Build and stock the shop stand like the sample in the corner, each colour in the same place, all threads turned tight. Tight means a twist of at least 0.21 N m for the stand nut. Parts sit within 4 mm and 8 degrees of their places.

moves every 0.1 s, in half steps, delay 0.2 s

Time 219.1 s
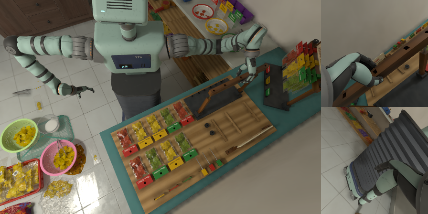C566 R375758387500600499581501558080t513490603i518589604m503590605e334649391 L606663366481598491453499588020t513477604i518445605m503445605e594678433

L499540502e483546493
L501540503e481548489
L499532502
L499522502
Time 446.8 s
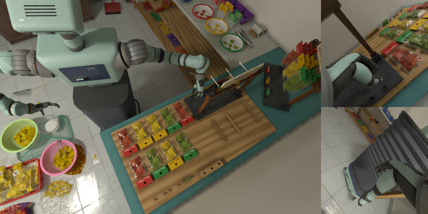C566 R326751351500600499576501565080t513490603i518589604m503590605e285642351 L556718366479598494457496590017t512476605i518446605m503446606e502700429

L452498406503502499500e517520461
L462496403503502499500e527520451
L471494401502500497500e536518440
L476494399503500495500e540516433
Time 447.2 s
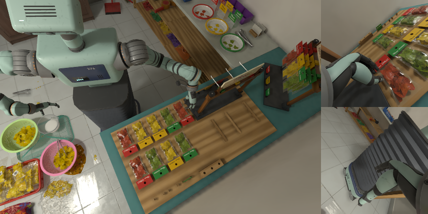C566 R326751351500600499576501565080t513490603i518589604m503590605e285642351 L547718348480598497458494590017t512476605i518446605m503446606e506704421

L484492397e543514423
L491492397502500497500e542510416
L498492398501500494500e539506410
L502492398501500494500e532504406
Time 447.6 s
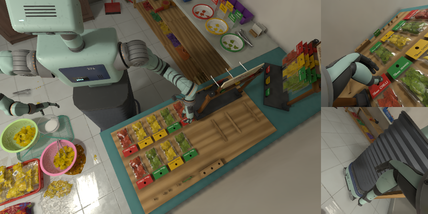C566 R326751351500600499576501565080t513490603i518589604m503590605e285642351 L543717325483599500457493590017t512476605i518446605m503446606e516707404

L505492397500498496500e526500405
L507492398501498494500e520496403
L508494399499498493500e513494404
L507494398499498493500e506490407
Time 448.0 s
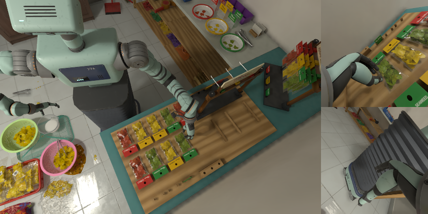C566 R326751351500600499576501565080t513490603i518589604m503590605e285642351 L545716302488599502456493590017t512476605i518446605m503446606e522707383

L507496398499496493500e501484409
L507496398498496495500e497480411
L506498400497498494500
L504500399498496492500
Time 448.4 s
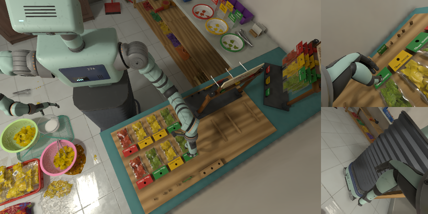C566 R326751351500600499576501565080t513490603i518589604m503590605e285642351 L546715279492600502454494588017t512476605i518446605m503446606e523703362

L504502399498496492500
L503502405498496492500
L501500425497498494500
L500500447496498495500
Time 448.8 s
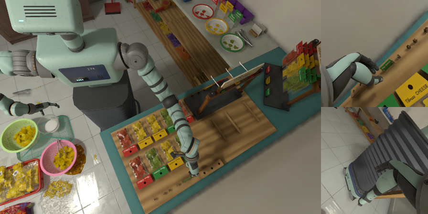C566 R326751351500600499576501565080t513490603i518589604m503590605e285642351 L547716256498600502451497587017t512476605i518446605m503446606e521695344

L500500475
hold
hold
L501498503
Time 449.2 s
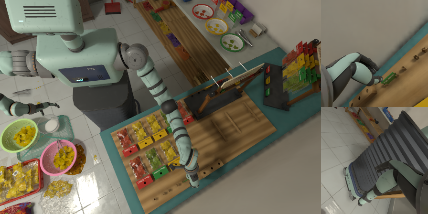C566 R326751351500600499576501565080t513490603i518589604m503590605e285642351 L547716249500600500450500587017t512476605i518446605m503446606e520692338

hold
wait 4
L500516504
L500536504500502500500
L500546504
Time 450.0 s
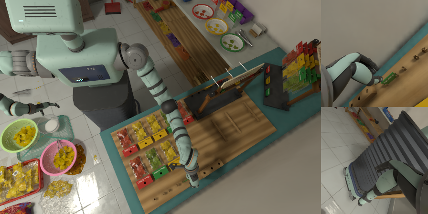C566 R326751351500600499576501565080t513490603i518589604m503590605e285642351 L547717249500600500450500587017t512476605i518446605m503446606e520693339

L500546504t500498500i500502500m501502500
L499536502t501494499m501502499
L499526502t500496500m500503500
L501512503t500495500i500505500m500505500
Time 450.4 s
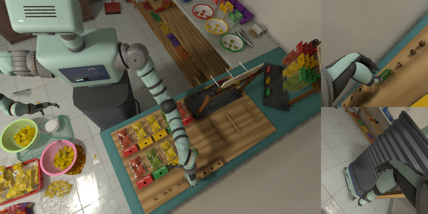C566 R326751351500600499576501565080t513490603i518589604m503590605e285642351 L547727249500600500451500587015t513475605i518447605m503447606e519695341

L501502503t500496500m500505500
Lt500495500i500505500m500506500
Lt500495500i500505500m500506500
Lt500495500i500505500m500505500
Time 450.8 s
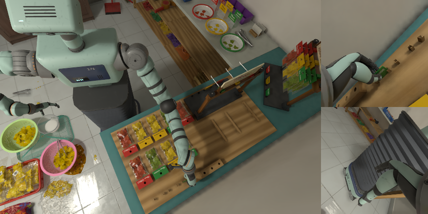C566 R326751351500600499576501565080t513490603i518589604m503590605e285642351 L547730249500600500451500587005t513469605i518451605m504452605e519696341

Lt500500499i500505500m500501500
Lt500495498i500502499m500502498
Lt501492497i499504498m500503498
L501494503i499503498
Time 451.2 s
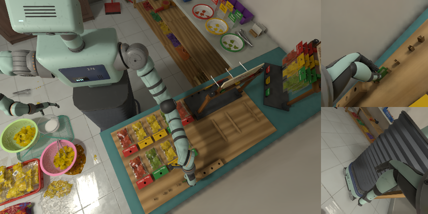C566 R326751351500600499576501565080t513490603i518589604m503590605e285642351 L547730249500600500451500587001t513468605i518455606m503454606e519696341

L501476503t501492498i499504498m500503499
L500458504
L500444516m500504498
L503440536500502500500
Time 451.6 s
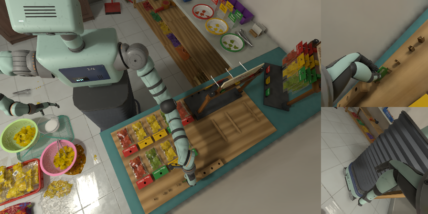C566 R326751351500600499576501565080t513490603i518589604m503590605e285642351 L547725249500600500451500587000t513466605i517455605m503455606e519695341

L506458567499504502500
L504484594498506503500
L505496606498508503500
L504498608501508503500
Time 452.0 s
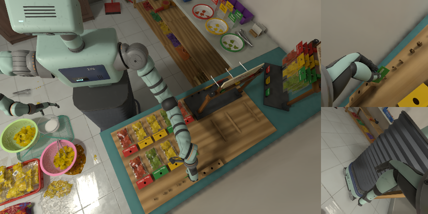C566 R326751350500600499576501565080t513490603i518589604m503590605e285642351 L547717260499600499453501588000t513466605i517454605m503455605e522699351

L502500607501506503500
L499500607501504503500
L497500608501504503500
L497502608500506504500
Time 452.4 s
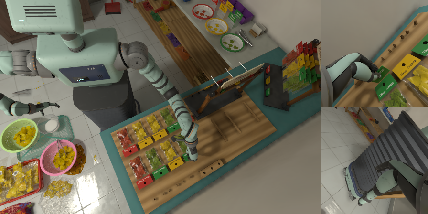C566 R326751351500600499576501565080t513490603i518589604m503590605e285642351 L548717286498600498457501590000t513466605i517454605m503455605e524705373

L497502608e485506600
L495502607501502503500e477504597
L496502605501502503500t500493497m501503499e474498600
L499502607500502504500e470492598
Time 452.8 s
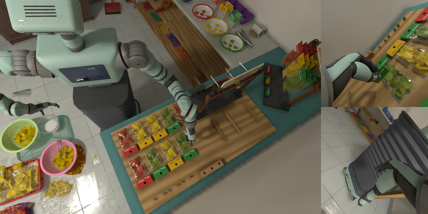C566 R327751351500600499576501565080t513490603i518589604m503590605e285642351 L547717306496600497460501592000t513466605i517454605m503455605e521706395

L502502607e464486597
L509500606e461482590
L516500606e459478585
L521500606501498503500e460476576
